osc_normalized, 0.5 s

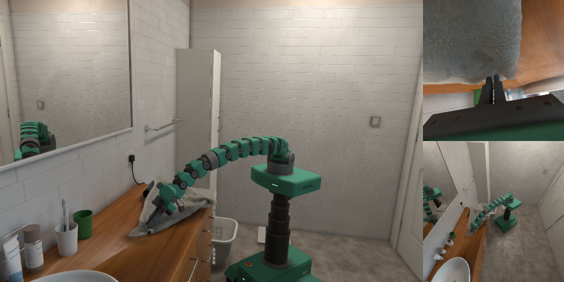R 949 111 208, 73 9 -68, -13 99 -1, 4. Camera 1345 1153 799, -55 -81 -20, -83 55 3

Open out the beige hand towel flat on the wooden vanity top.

[-0.177, -0.004, 0.382, 0.007, -0.059, 0.001, 1.00]
